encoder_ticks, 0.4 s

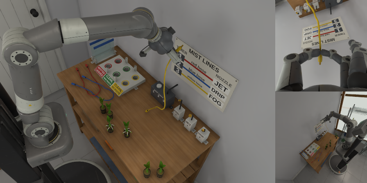R joints 1 4 -3 90 -3 54 -108, 701 -8 580, 64 9 -76, 4 99 15, 0, tips 0 -14 158, 30 96 176, 0 8 160, -30 101 174. Torso joints 876. Camera 240 -674 1258, 25 59 -77, 92 -39 0
2057,2098,2008,3076,2012,2661,822,0,0,-14,158,30,96,176,0,8,160,-30,101,174,876

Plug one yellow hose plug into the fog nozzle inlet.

2092,2193,2014,3095,2064,2693,715,0,0,-5,153,30,96,176,0,-6,152,-30,101,174,876
